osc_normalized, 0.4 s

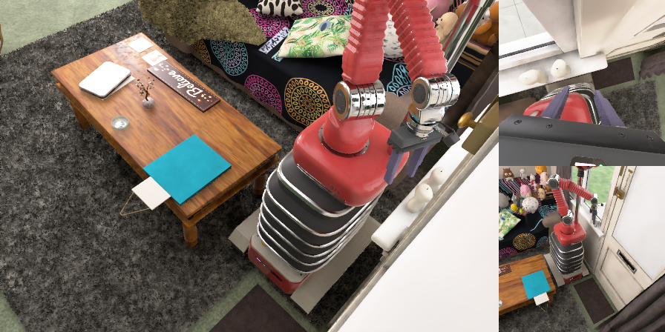R 170 245 1014, 6 12 -99, 92 -40 0, 62. Camera 955 357 1871, -47 -38 -80, -70 71 7

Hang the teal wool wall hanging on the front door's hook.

[0.502, -0.298, -0.098, -0.009, -0.023, -0.329, 0.03]
